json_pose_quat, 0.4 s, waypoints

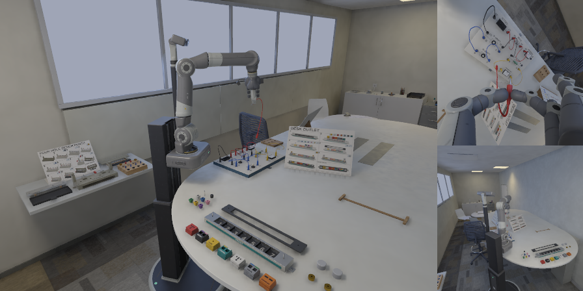R 419 296 466, 3 29 -96, -19 94 28, 4, tips 0 -16 159, 30 94 176, 0 11 161, -30 94 177. Base. Camera 686 -1408 798, -27 90 -35, 96 28 -2
{"arm": {"position": [0.419, 0.296, 0.466], "rotation": [0.027, -0.095, 0.985, 0.142], "gripper": 0.004, "thumb": [0.000, -0.016, 0.159], "index": [0.030, 0.094, 0.176], "middle": [0.000, 0.011, 0.161], "ring": [-0.030, 0.094, 0.177]}, "base": [0.000, 0.000, 0.000]}

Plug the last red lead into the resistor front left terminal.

{"arm": {"position": [0.464, 0.439, 0.465], "rotation": [0.145, -0.139, 0.970, 0.134], "gripper": 0.000, "thumb": [0.000, -0.001, 0.149], "index": [0.030, 0.094, 0.177], "middle": [0.000, -0.014, 0.143], "ring": [-0.030, 0.094, 0.176]}}
